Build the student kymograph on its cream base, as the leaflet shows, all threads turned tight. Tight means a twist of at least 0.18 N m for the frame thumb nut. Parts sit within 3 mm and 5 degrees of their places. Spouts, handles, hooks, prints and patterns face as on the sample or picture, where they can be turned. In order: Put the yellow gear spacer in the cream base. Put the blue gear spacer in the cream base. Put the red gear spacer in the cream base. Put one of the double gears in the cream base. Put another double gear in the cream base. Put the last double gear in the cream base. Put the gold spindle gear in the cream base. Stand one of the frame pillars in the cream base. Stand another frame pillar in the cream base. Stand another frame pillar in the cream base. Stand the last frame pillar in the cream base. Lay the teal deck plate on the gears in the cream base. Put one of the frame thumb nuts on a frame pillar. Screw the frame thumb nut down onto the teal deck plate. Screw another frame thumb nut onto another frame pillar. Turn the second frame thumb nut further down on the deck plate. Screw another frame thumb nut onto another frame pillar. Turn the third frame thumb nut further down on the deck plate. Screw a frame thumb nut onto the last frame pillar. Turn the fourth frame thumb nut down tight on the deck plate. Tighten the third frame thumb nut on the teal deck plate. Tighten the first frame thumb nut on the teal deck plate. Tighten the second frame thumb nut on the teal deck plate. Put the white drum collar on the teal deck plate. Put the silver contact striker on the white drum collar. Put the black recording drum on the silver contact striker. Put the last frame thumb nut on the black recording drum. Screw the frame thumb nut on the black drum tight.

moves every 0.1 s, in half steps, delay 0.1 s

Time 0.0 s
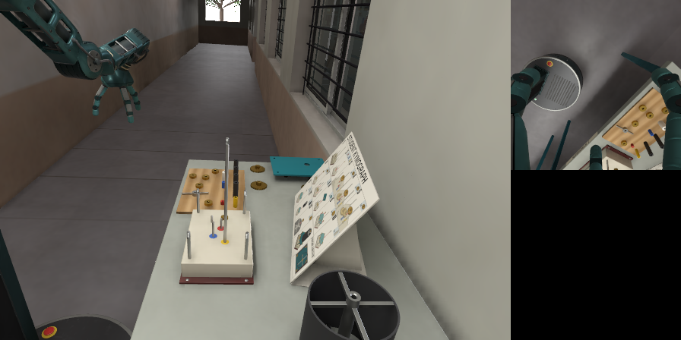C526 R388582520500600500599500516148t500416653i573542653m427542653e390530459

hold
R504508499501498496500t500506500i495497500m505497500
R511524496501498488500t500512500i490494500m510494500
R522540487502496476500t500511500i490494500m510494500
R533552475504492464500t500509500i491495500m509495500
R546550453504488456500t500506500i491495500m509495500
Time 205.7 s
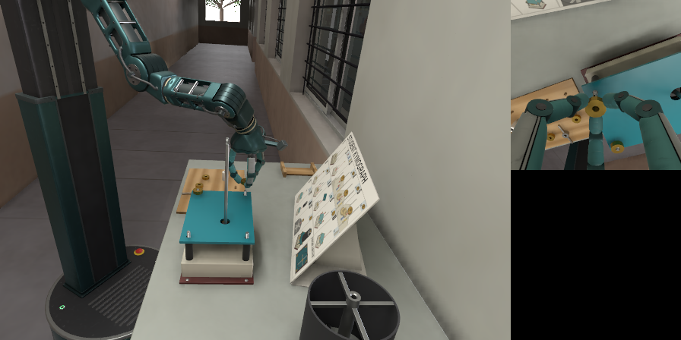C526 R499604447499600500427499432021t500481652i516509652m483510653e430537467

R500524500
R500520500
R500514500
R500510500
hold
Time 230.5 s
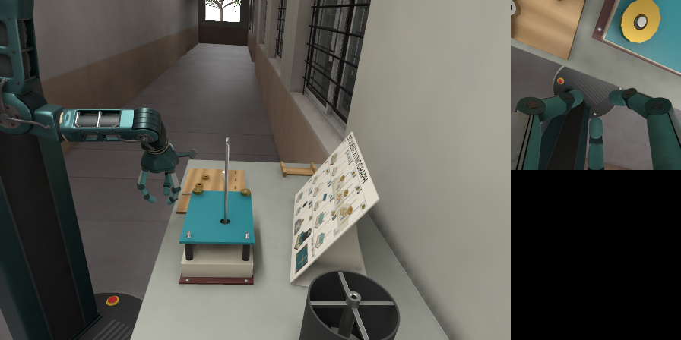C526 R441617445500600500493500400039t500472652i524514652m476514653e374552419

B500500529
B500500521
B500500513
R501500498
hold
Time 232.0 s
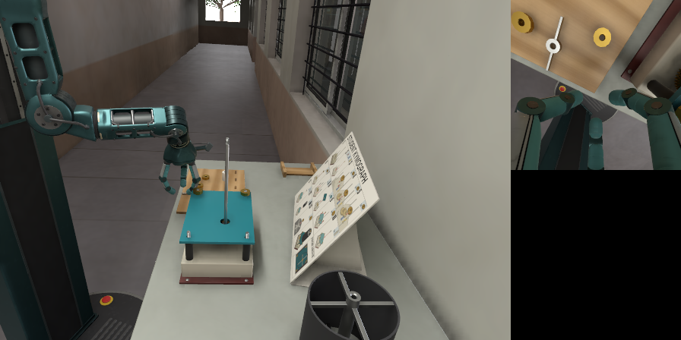C526 R452621464500600499504499400039t500472652i524514652m476514653e390553423

R579516536
R562510525
R539504517
R517500508
hold
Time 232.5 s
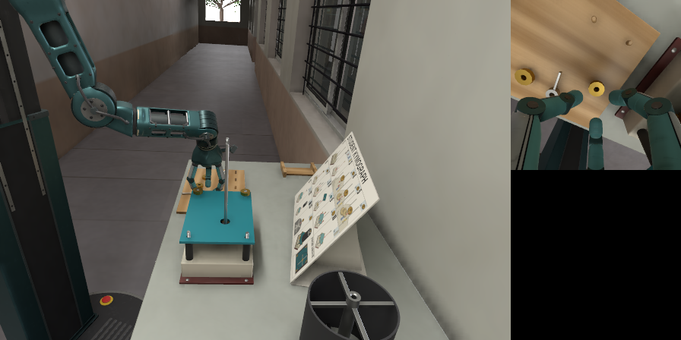C526 R469625472500600500505500400039t500472652i524514652m476514653e410550431

hold
hold
R502500500
R502506500
R502514500
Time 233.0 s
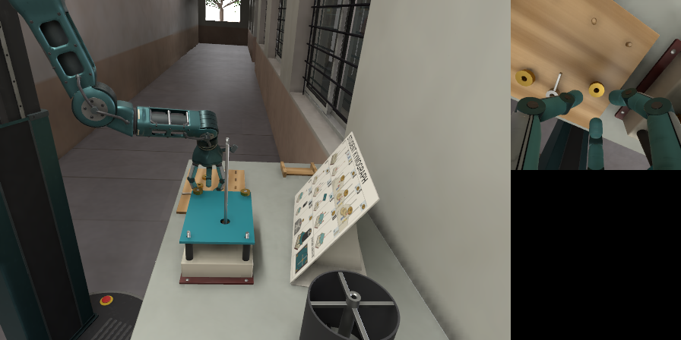C526 R469625472500600500505500400039t500472652i524514652m476514653e410550431

R501528498
R501540498
R501544498
R502538500
R500528500
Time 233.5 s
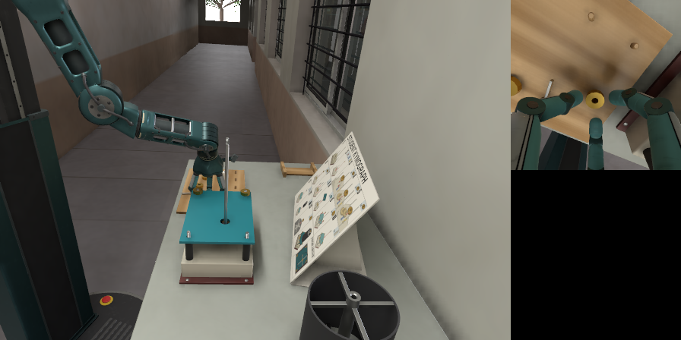C526 R469635471500600500505500400039t500472652i524514652m476514653e414549432

R500518500
R500510500
hold
hold
Rt500503500i498499501m503498500
Rt500505500i497498501m505497500
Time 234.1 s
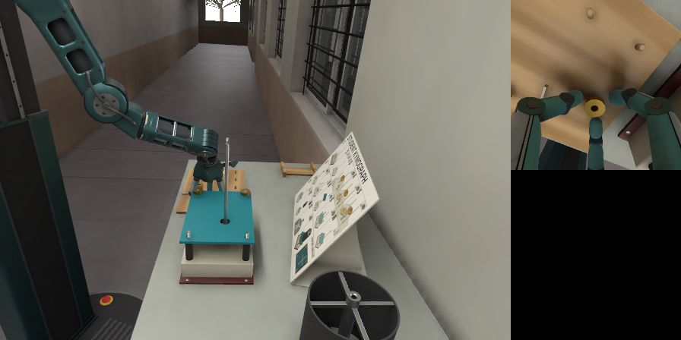C526 R469637471500600500505500400039t500472652i524514652m476514653e416548433

Rt500505500i496498500
Rt500505500i495497500m505497500
Rt500505500i495497500m505497500
Rt500505500i495497500m505497500
Rt500501500i495497500m503499500
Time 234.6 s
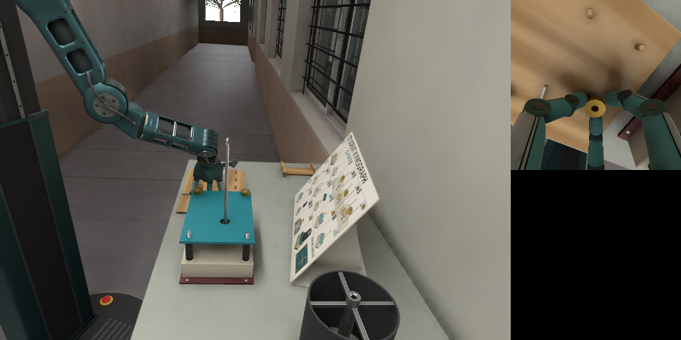C526 R469637471500600500505500400026t500479653i519511653m481511653e416548433

Rt500501499i499499499m502499499
Rt500505498i495497497m506496497
Rt500509496i491495495m510494494
R500500502t500510496i489493494m513492494
R500490500m512493494
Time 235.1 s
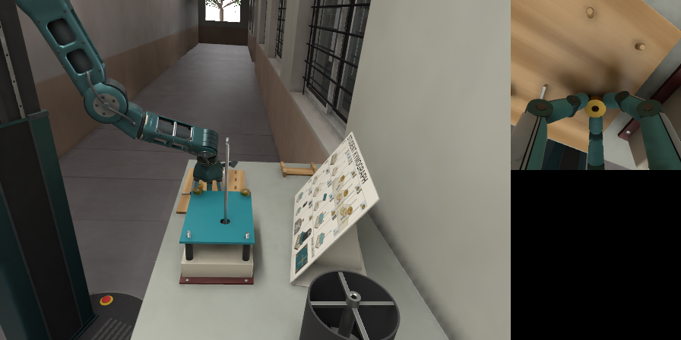C526 R469637471500600500505500400022t500481652i517510652m483510652e416548433

R500478498
R498458492i490494495
R494440485500502500500
R488426468500506500500
R484416454500508500500
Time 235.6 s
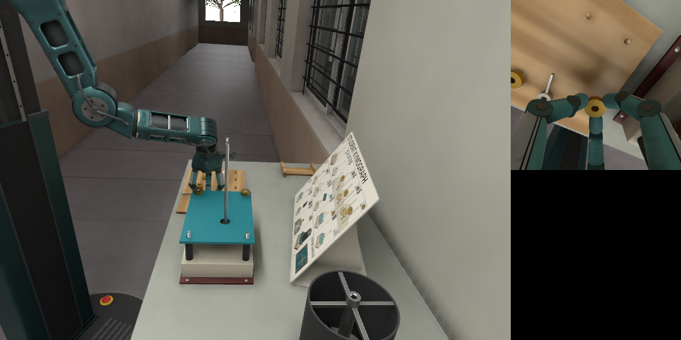C526 R468627469500600500504500400021t500481652i516509652m484510652e410550430

R480410447498510500500
R479412443499512502500
R477420436499512502500
R475430428500512500500
R471444419498514500500
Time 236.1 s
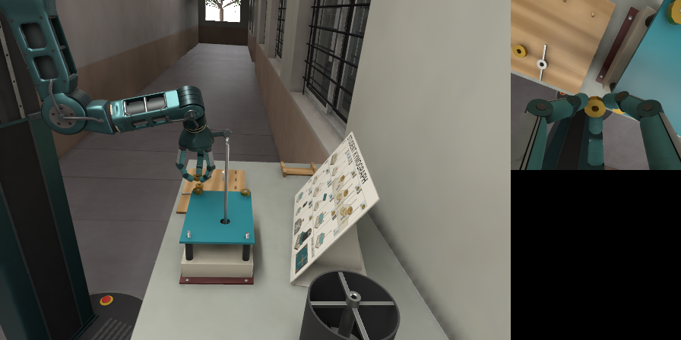C526 R463604454500600500494500400021t500481652i516509652m484510652e398553424

R469458409499516502500
R473474402499518502500t500510496m511493495
R480488398498520500500m511492495
R490500395498522500500i491493496m511492495
R498508393500524500500i491493495m511492494
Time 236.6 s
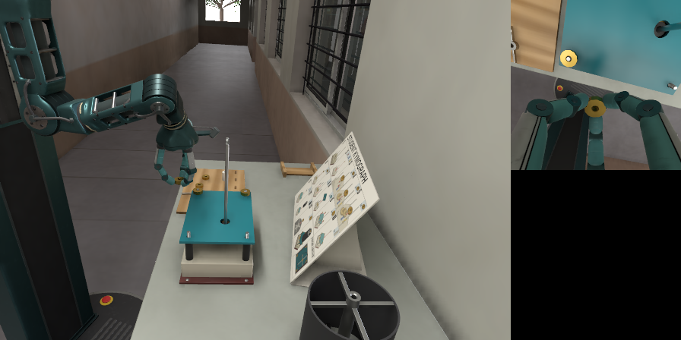C526 R456596428500600500478500403021t500481652i516509652m483510653e389553422

R508512395500524500500i491493495m511492494
R520514398498522500500i490493495m511492494
R538516412498518500500i491493495m510492494
R550516429498516500500i491493495m510492494
R548512453498512500500i491493496m510492495
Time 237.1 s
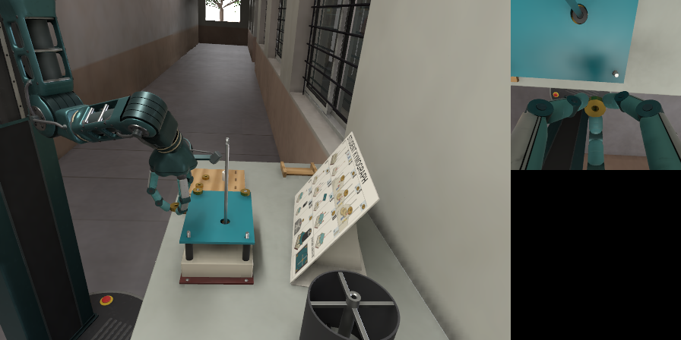C526 R461599403500600501459501409021t500481652i516509652m484509652e395553418

R536508472498506500500i491493496m510492495
R520502489i491493496m510492495
Ri491493495m510492494
R498500500i491493495m510492494
Ri491493495m510491494
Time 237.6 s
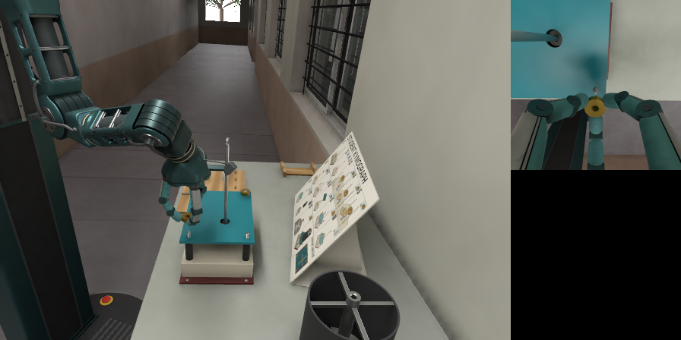C526 R467600397500600500455500410021t500481652i516509652m484510652e403552414

R500502500i491493495m510492495
R502514500500502498500i491493495m510492495
R500526500498502499500i491493495m510491495
R500530500i491493495m510491494
R500530500i491493495m510491494
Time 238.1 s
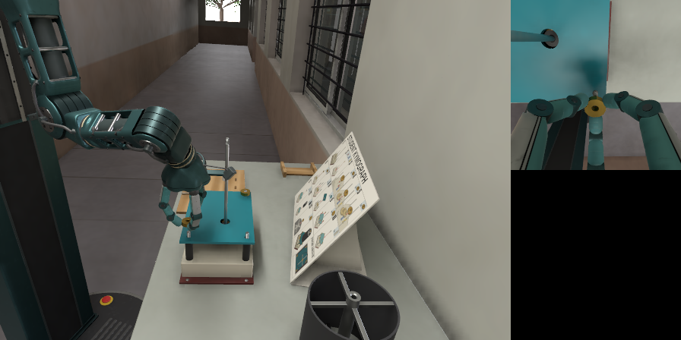C526 R467604397500600499455499411021t500481652i516509652m483510653e402552414

R501524498i491493495m510491494
R500518498i491493495m510491494
R500514500i491493495m510491494
R500512500i491493495m510491494
Ri491493496m509491495
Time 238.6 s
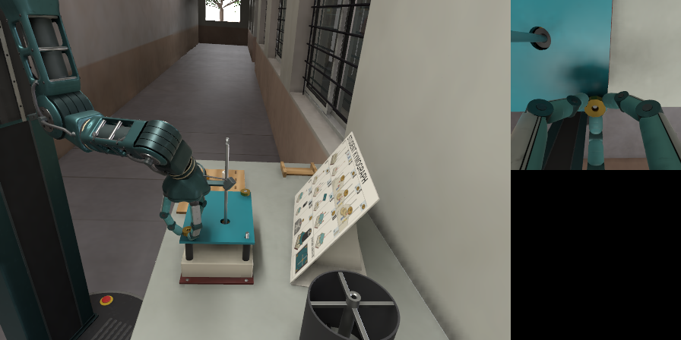C526 R468610397501600499455499411021t500481652i516509652m484509652e402552415

Ri491493496m509491495
Ri491493496m509491495
Ri491492495m509491495
R500502500500504500500i491492495m509491495
R498502500500520500500i492493495m509491495
R498502500500542500500i492493495m509491495
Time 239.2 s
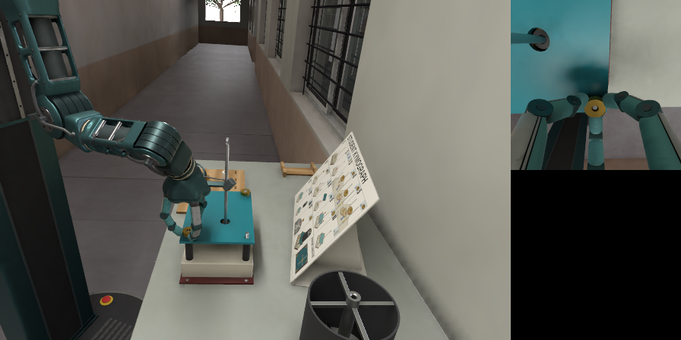C526 R468610397501600499449500414021t500481652i516509652m484509652e401552415

R500502500498572500500i492493495m509491495
R500502500498596500500i492493496m509491495
R498502500500608500500i492493496m509491495
R500502500500604498500i492493496m509491495
R500502500500566498500i492493496m509491495
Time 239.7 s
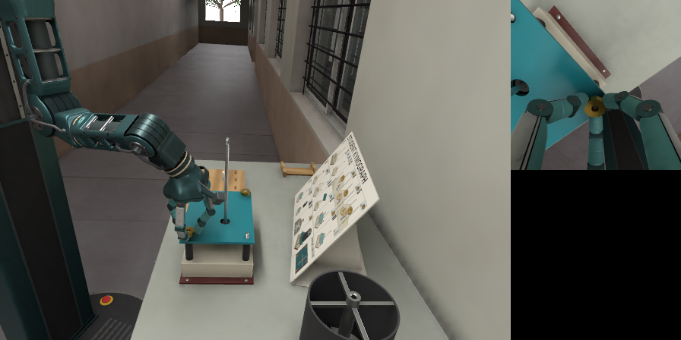C526 R467610397499600499405499470021t500481652i516509652m484509652e393553420

R500502500500526498500i492493496m509491495
Ri492492495m509491495
Ri492492496m509491495
Rt500508497i494494497m507493497
R502502500500496500500t500503499i498498499m502498499
R500502500500492500500t500499500i501500500m499500500
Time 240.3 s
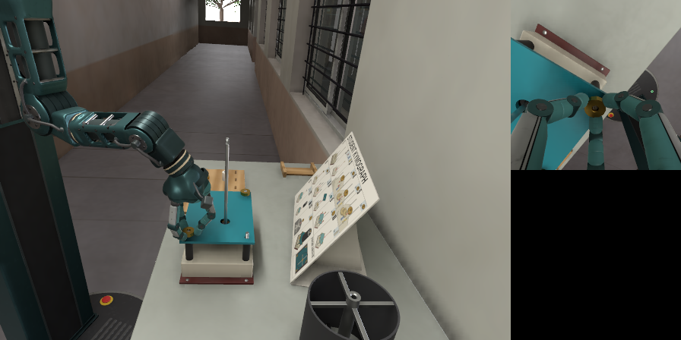C526 R467610397500600499401500489022t500481652i516509652m483510653e389553422

R500502500500480500500t500498500i501501500
R500502500500464500500t500498500i501501500m499501500
R500502500500434502500t500498500i502501500m498501500
R500500500500406502500t500495500i505503500m495503500
R500500500500390500500t500493500i506504500m494504500
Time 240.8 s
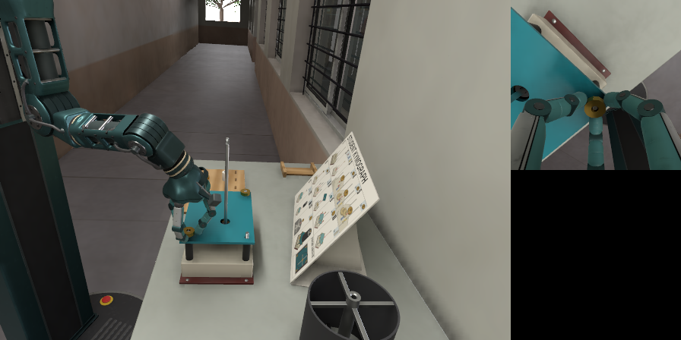C526 R467611397499600498412499452028t500477653i519511653m481511653e394553419

R500498502500396498500
R499498521502434500500t500498500
R495500538
R478502520
R462502489
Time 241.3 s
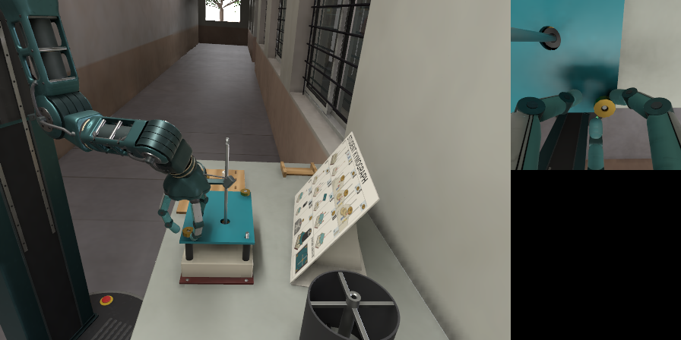C526 R467610402501600499455499411044t500471653i529517654m476514653e398553417

R468502463i493496498
R488502452i491495497
R521500453
R542500471498500500500i499500500
R559498487
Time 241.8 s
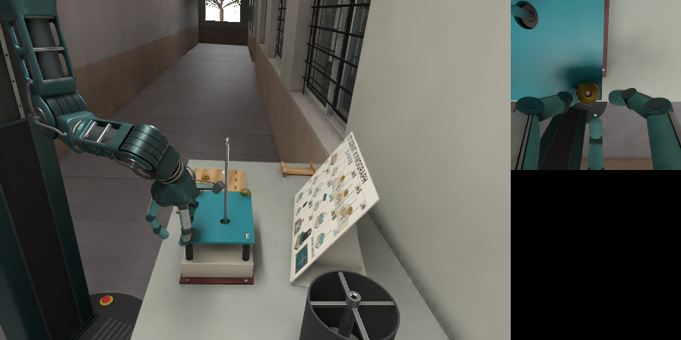C526 R464610394501600500455501411044t500464654i523513652m475514653e402552413

R552502510t500510498
R530502536t500506498
R505498550t500501499
R478498553t500499500
R462500539m509495497
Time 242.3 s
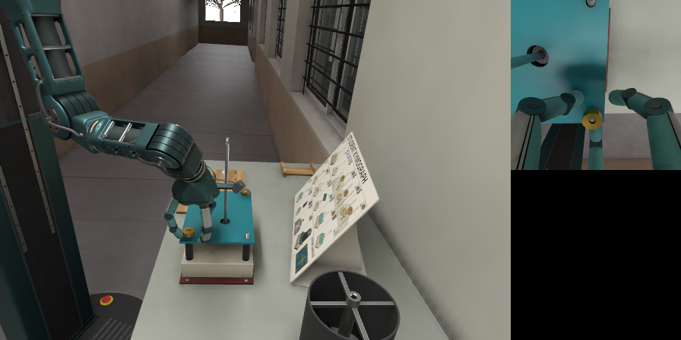C526 R472611398500600499455499411044t500473652i524514652m468518654e405551414

R454502507m505497498
R453502479m501499499
R463504458
R483502449i491495498m499500501
R517498454
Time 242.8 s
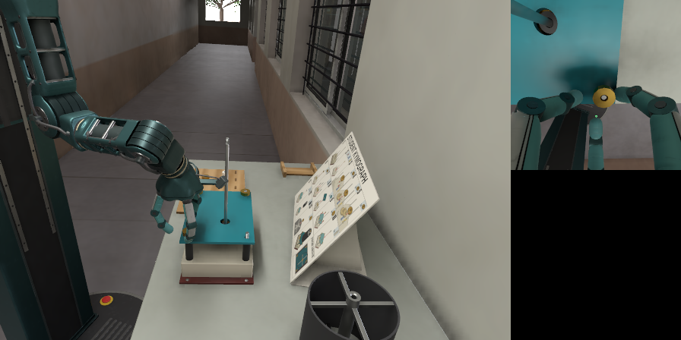C526 R462611397501600499455499411041t500472652i526515653m476514652e398553416

R543500473i499499500
R561500489
R556502509t500510498i501501500
R529502534
R502498549t500501500
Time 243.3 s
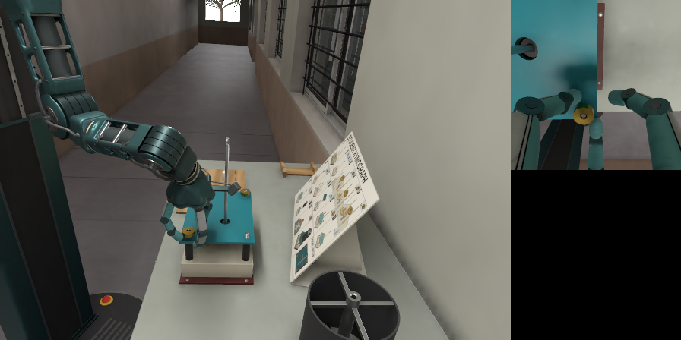C526 R472611394500600499455499411040t500471653i524514653m475514653e406551412

R476498553t500499500m506496498
R463500540m509495497
R455502509t500499500m505497499
R455504478m501500500
R462504456i492496498
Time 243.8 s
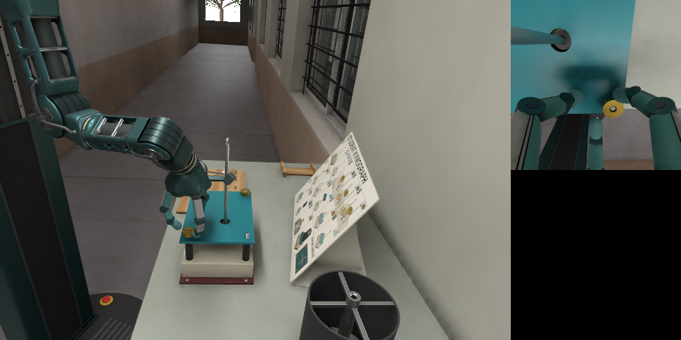C526 R467610403502600498455499411044t500472653i531518654m476514652e398553417

R483502449i490494497
R518498456i495497499
R543500473i499500500
R561500489
R556502509t500510497
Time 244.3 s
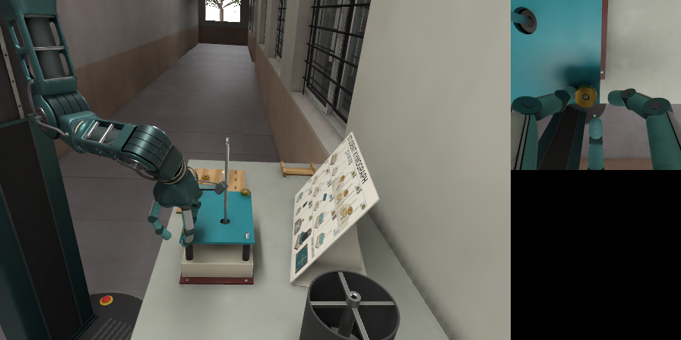C526 R465611394501600499455500410043t500464654i523513652m476514652e402552413

R529502532t500505498i501501500
R502498549t500501500
R477500555t500499501
R463500542m509495498
R455502509m505497499
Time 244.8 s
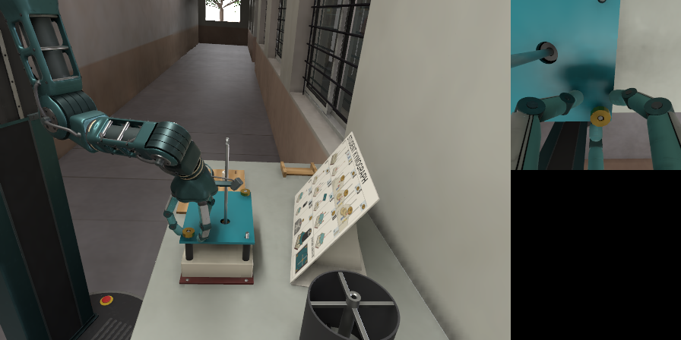C526 R469611402501600498455499411041t500472652i524514652m474515653e400552416

R455502478m501499500
R462504456i492496498
R483502449i490494498m499501500
R518498456i495497499
R543500473i499500500
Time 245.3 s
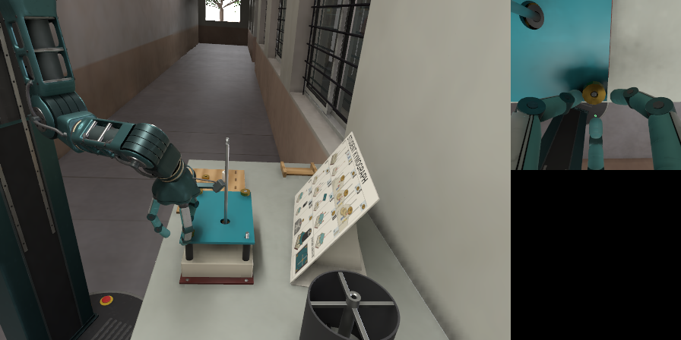C526 R462611395501600499455500411040t500471653i525514652m476514652e398553416

R561500489
R556502509t500510497
R529502532
R503498545t500501499
R479498532t500499500
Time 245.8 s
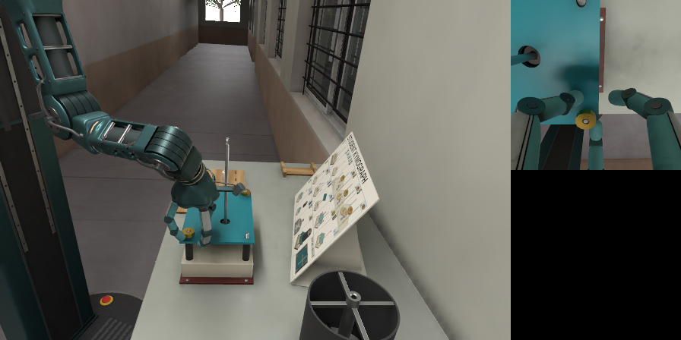C526 R473611395500600498455498411042t500473652i524514652m471517653e406551412

R468500504t500498501m508495498
R477500491m506497499
R492502492m502499500
hold
R499500496m499501500
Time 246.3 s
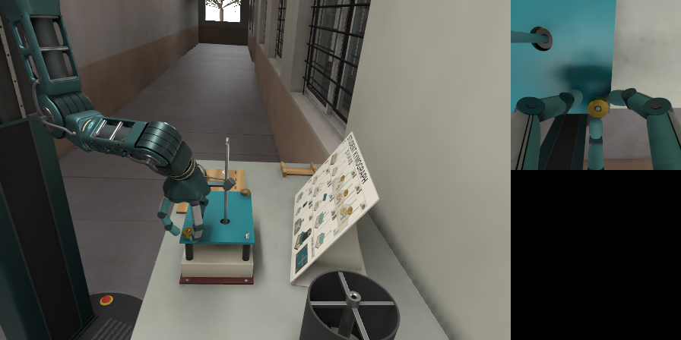C526 R468611398501600498455499411038t500472652i524514652m477513652e401552415

hold
hold
hold
R500500502
hold
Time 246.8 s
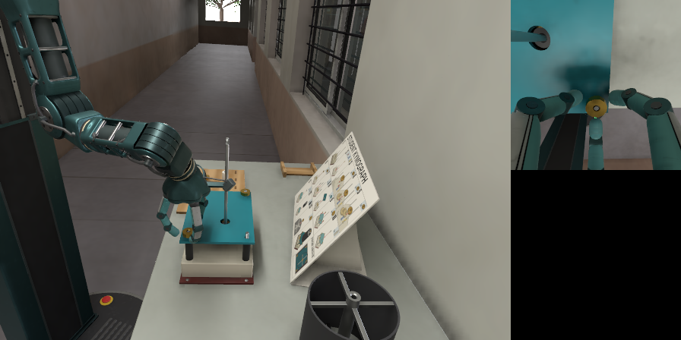C526 R467611398501600498455499411039t500472652i524514652m476514652e401552415

hold
R498500523
R494502543
R477502522
R462500489
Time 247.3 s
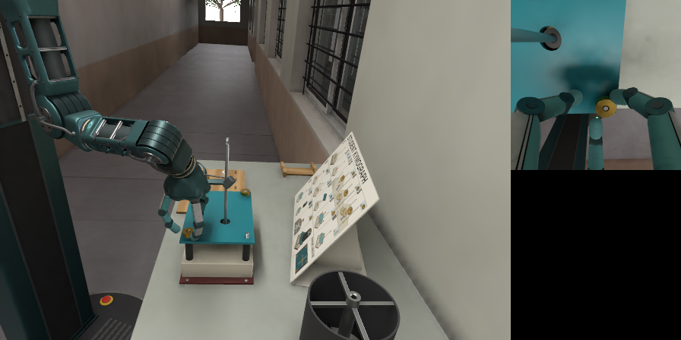C526 R467611402501600498455499411042t500472652i528516653m476514652e399553416

R466502463i492496498
R488502452i490494497
R519500454
R542500471i499500500
R557500490
